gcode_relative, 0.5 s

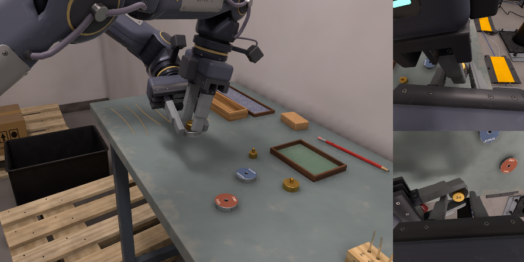R 550 19 109, -26 0 -97, 0 -100 0, 42. L 549 20 95, 0 -89 -45, -100 0 0, 39. Camera 316 -532 374, 36 82 -44, 92 -40 1

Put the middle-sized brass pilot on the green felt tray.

T1 G91 G1 X0.5 Y-0.9 Z1.4 A-0.1 B0.1 C0.0 S0.0
T2 G91 G1 X0.0 Y0.0 Z0.0 A0.0 B0.0 C0.0 S0.0
